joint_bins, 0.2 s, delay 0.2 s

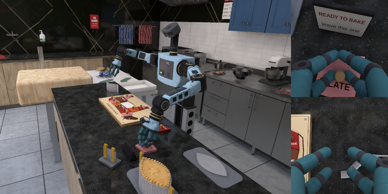R joints 94 86 -78 128 -97 84 -48, 448 -328 183, 43 0 -90, 0 -100 0, 24, tips 19 -20 131, 19 20 131, -19 20 131, -19 -20 131. L joints 86 66 -99 61 -89 51 -83, 606 550 37, 46 9 -88, 19 -98 0, 0, tips 19 5 131, 19 -8 131, -19 -12 131, -19 14 131. Torso joints 785. Base. Camera 1043 1321 612, -46 -82 -34, -88 48 3

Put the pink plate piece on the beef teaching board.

128 128 128 128 128 128 128 54 128 128 128 128 128 128 128 128 128 128 128 128 143 136 132 151 116 147 145 0 128 128 128 128 128 128 128 128 128 128 128 128 128 128 128 128
